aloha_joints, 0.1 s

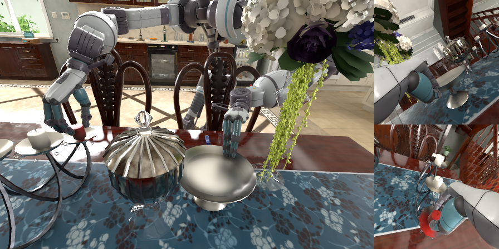R joints 108 4 -96 57 -119 53 -123, 935 183 149, -2 9 -100, 99 17 0, 30, tips 21 29 153, 30 79 155, 6 79 154. L joints 7 67 -9 117 -31 -55 100, 648 560 104, 62 31 -72, -64 -33 -69, 0, tips 21 -47 153, 26 -63 154, 6 -68 155. Torso joints 463. Camera 1070 756 441, -66 -57 -49, -67 74 4
[0.119, 1.171, -0.157, 2.038, -0.544, -0.956, 1.746, 0.00, 0.021, -0.047, 0.153, 0.026, -0.063, 0.154, 0.006, -0.068, 0.155, 1.890, 0.067, -1.672, 0.996, -2.077, 0.928, -2.155, 0.25, 0.021, 0.029, 0.153, 0.030, 0.079, 0.155, 0.006, 0.079, 0.154, 0.463]

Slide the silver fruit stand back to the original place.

[0.179, 1.116, -0.186, 2.044, -0.522, -1.063, 1.682, 0.00, 0.029, -0.077, 0.141, 0.028, -0.045, 0.146, 0.007, -0.060, 0.151, 1.891, 0.067, -1.672, 0.996, -2.077, 0.928, -2.155, 0.25, 0.021, 0.028, 0.153, 0.030, 0.080, 0.155, 0.006, 0.080, 0.154, 0.463]
